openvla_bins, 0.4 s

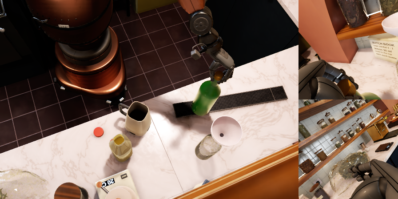R -547 -207 893, 78 61 -14, -62 73 -29, 81, tips 13 -10 103, 18 89 104, 3 90 105, -11 90 102. L 230 -65 867, -9 70 71, -96 -25 12, 11, tips 12 -23 104, 19 -43 104, 4 -49 106, -10 -40 102. Camera 1037, 4 -39 -92

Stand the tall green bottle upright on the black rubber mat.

128 128 128 128 128 128 255 128 128 128 128 128 128 128 128 128 128 128 128 128 136 144 141 137 125 2 129 129 129 128 128 128 128 128 128 128 128 128
